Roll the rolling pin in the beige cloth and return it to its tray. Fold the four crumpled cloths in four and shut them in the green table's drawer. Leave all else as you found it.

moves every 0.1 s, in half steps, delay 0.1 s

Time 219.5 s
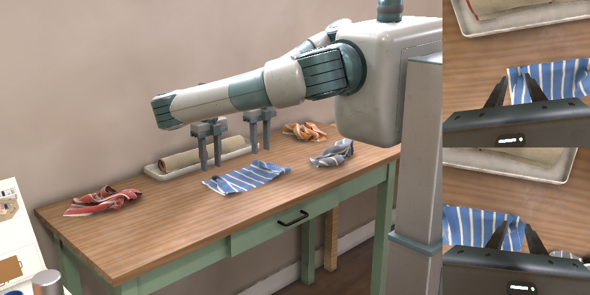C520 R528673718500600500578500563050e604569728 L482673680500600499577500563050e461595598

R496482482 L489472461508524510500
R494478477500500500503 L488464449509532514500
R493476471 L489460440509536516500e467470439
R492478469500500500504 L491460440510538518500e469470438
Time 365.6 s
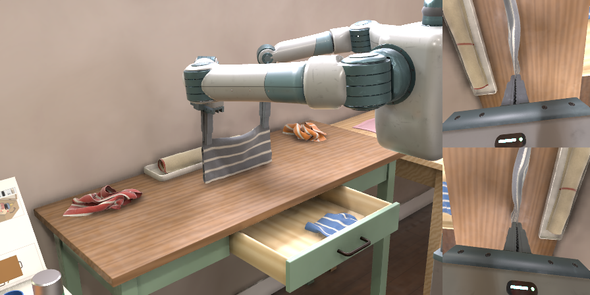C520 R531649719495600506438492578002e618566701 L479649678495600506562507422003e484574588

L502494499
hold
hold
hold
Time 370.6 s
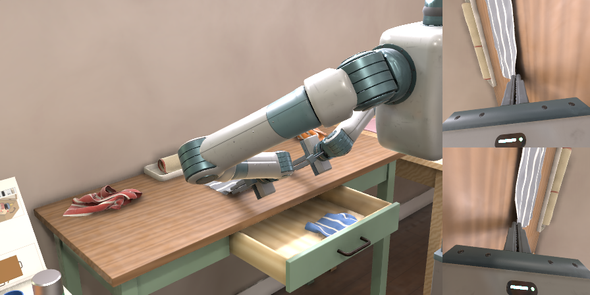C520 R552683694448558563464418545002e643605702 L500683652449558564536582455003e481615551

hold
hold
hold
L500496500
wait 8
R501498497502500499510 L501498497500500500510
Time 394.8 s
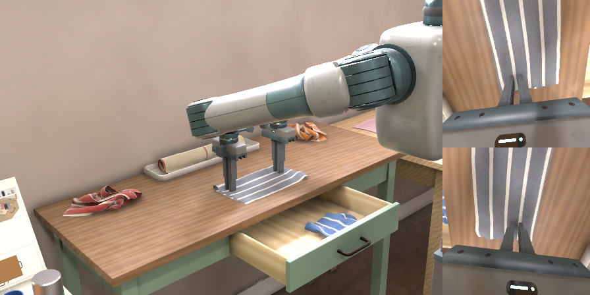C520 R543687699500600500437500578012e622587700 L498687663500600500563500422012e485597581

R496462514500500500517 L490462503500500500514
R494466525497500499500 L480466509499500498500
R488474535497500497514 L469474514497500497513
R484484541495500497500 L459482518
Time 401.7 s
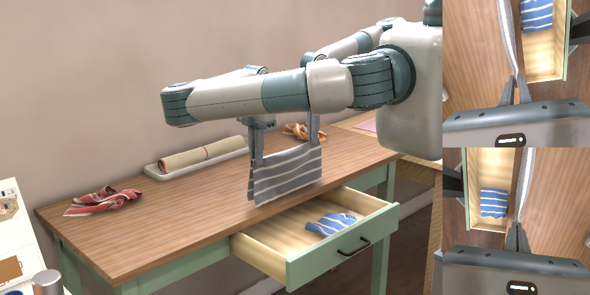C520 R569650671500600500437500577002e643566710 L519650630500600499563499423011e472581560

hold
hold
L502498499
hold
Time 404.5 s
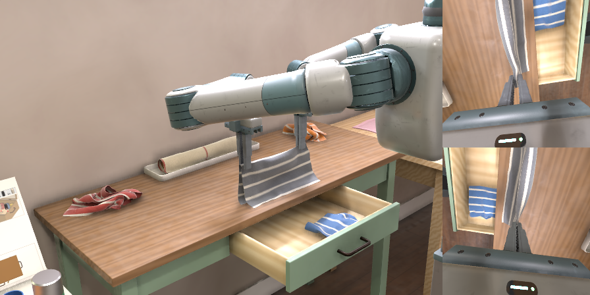C520 R560659682502600497437503577002e638572708 L510659642503600498563497422011e474585565

R473536534492500494500 L473538534492500494500
R475540531491500492500 L475540531491500492500
R475540531491500492500 L476540531491500492500
R475540531491500492500 L476540531491500492500
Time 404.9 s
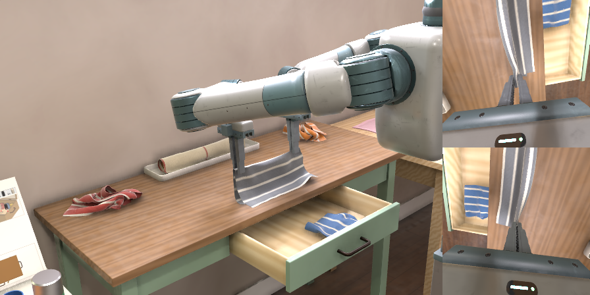C520 R555665688506600492437509577002e633577706 L505665647506600493562490422011e477588571

R476540531489500491500e450532476 L476540531489500493500
R476542531489500491500e443532473 L476540529489500491500
R476542529489500491500 L476542529489500491500
R476542531489500491500 L476542529489500491500
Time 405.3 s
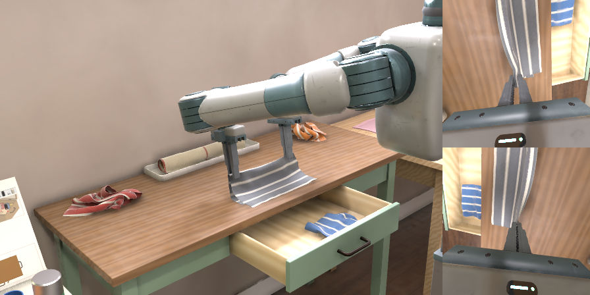C520 R551672693511598486438518576002e626582703 L501672653511598486562482423011e482591578

R476540531489500491500 L475540531489500491500
R475536531488500489500 L475536533487500492500
R475534531488500489500 L475532533487500492500
R476526529491500490500 L478526530489500493500
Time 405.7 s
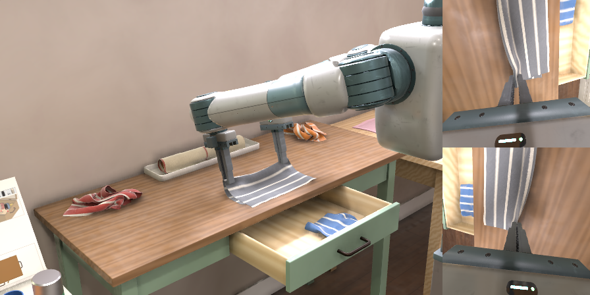C520 R547679699516596479439527574002e616587697 L496679658518596479560473425011e489595588

R483520520491500492500 L483520520492500494500
R491510511 L491510511
hold
hold
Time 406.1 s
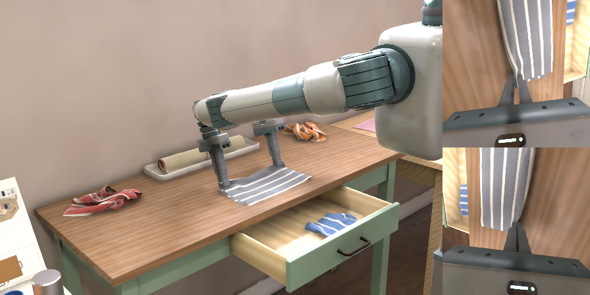C520 R543683703521594473440534573002e604592688 L493683662522594474559466427011e499596599

hold
hold
L501498497
hold
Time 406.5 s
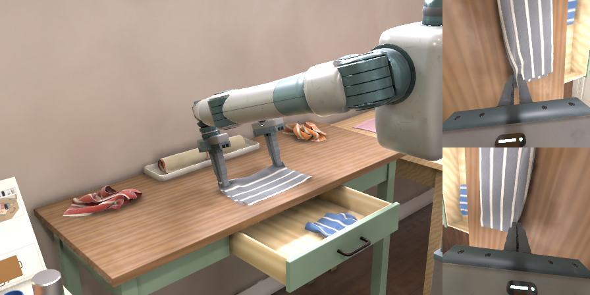C520 R543683703521594473440534573002e603593687 L493683662521594474559466427011e499596600

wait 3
R505496496 L503496495
hold
R505496496
hold
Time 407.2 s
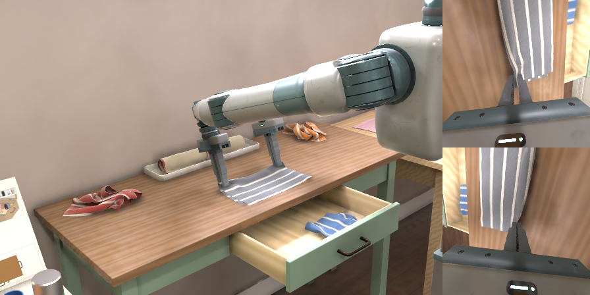C520 R543683703521594473440534573002e603592688 L493683662521594474559466427011e499596600

hold
R501496497503500501511 L504496499501500502510
R500494500505500503525 L502496499503500503516
R500494500506502504500 L500494500
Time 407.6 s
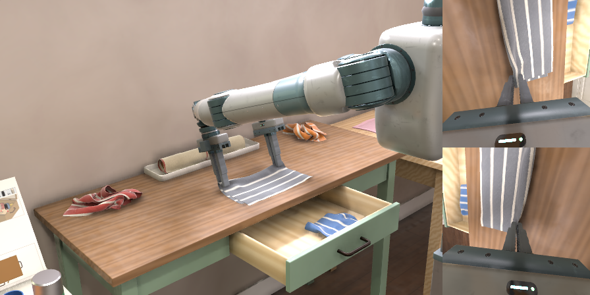C520 R543683703521594474440534573014e604592688 L493683662521594474559466427022e499596599

R501492502506502506503 L498492501506500504503
R503490501509502508500 L499488503508500506500
R501484504511500509500 L498484501511500509500e473486475
R503476503514500510500 L497476499514500510500
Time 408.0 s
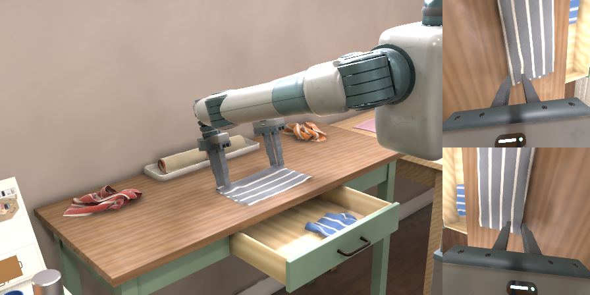C520 R542682704518596477440529574030e607591691 L492682663519595476560470426030e497596597

R504466505514500512500 L497468497514500512500
R506456504514500512500e540462533 L494456496516500511500
R508448504514500512504e538456532 L494448494516500511504
R508440506514500512500 L493440492516500511500
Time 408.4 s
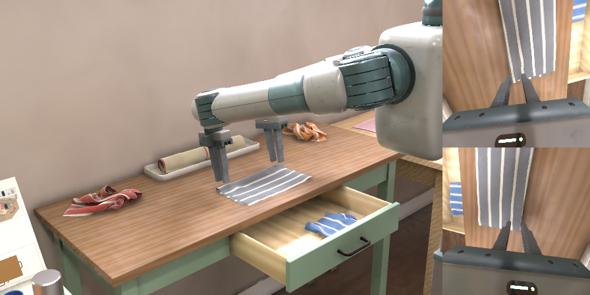C520 R543678705512598485438520576030e614586697 L491678663513598484561480424030e490592590

R510438505514500512500 L493438492514500510500
R508452504 L494452494511500507500
R506472500 L499472496
hold
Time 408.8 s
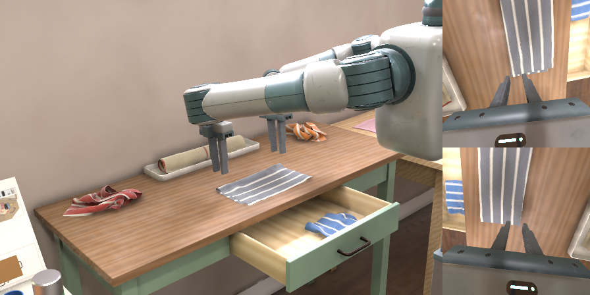C520 R544669706506600493437509577034e622579702 L490669662506599492562490422034e483587583

hold
hold
hold
hold
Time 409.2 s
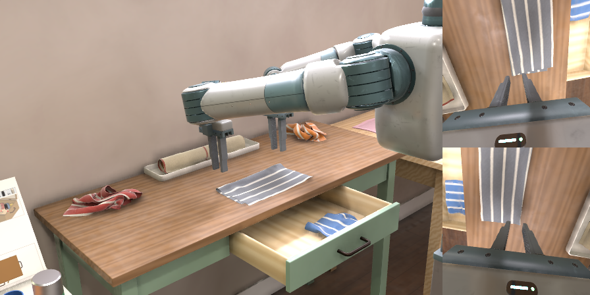C520 R544668706505600493437509577034e623578702 L490668662506600493562491422034e483587582

hold
hold
L501498497
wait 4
R500498500 L500498500
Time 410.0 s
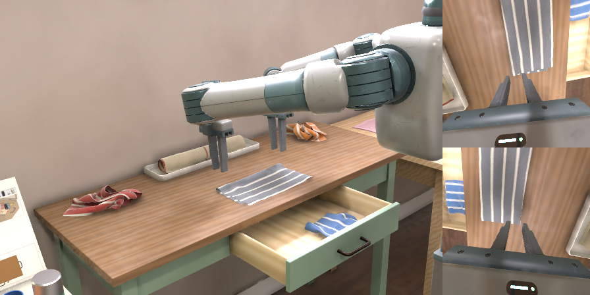C520 R544668706505600493437509577034e623578702 L490668662506600493562491422034e483587582

hold
hold
hold
hold
R501496491503508501503 L494492494501492502503
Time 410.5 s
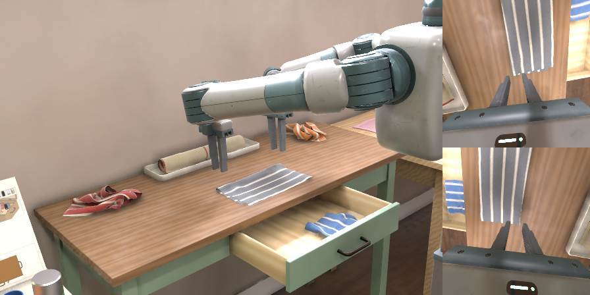C520 R544668706505600493437509577034e622578702 L490668662506600493562491422034e483587582

R499492484503516501506 L483488487503484503506
R498488473504530501500 L468480479506472506500
R495486466504540501505 L457474470511464507505
R493486458504546501500 L447470467511458509500e468482447
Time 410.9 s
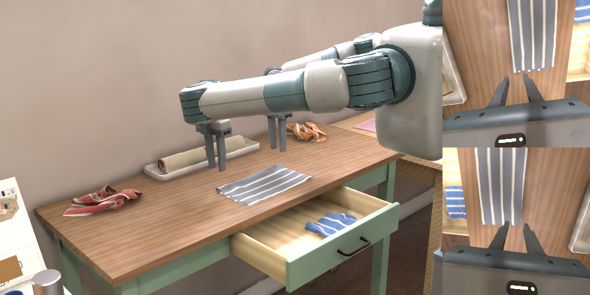C520 R543667704504600494445507583046e623578703 L486666661505600495570493429046e481586580

R493488458505548503505 L441468467511458509505
R493490458505548503500e493492498 L439468469511456507500
R493492460505550503504 L439470469511456507504
R491492461504550501500 L438472472511456507500
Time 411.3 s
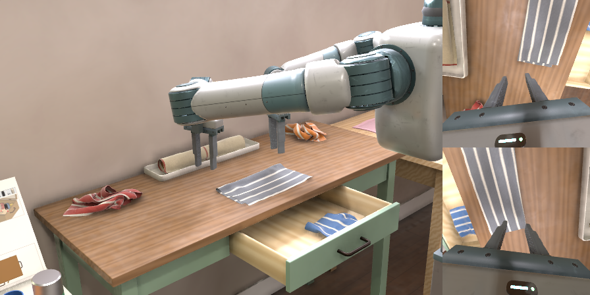C520 R542666697502600496469504595055e623576703 L477662655500600502585501447055e476583570

R489494459504550501505 L436474471511456509505
R487496460504548501500 L434474471511456509500
R485496461505548503500 L432474474511456509505
R486498463504548501500 L432476474512454504500
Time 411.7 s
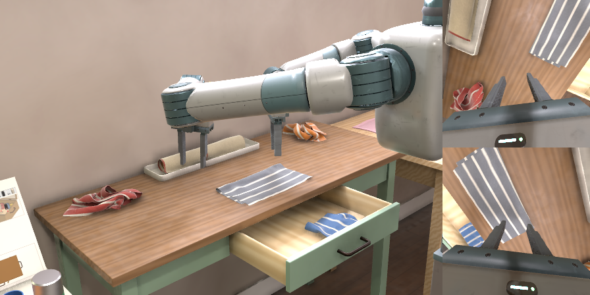C520 R540665691501600499496501600059e622575702 L466658651494600508595508470065e472581561

R484498463503546501503e473500488 L433478476511454503504
R484502465500546500500 L431478476510454499500
R482504466500544500500 L429480477510452499505
R484508465500544500500 L427480478511452496500e493490479
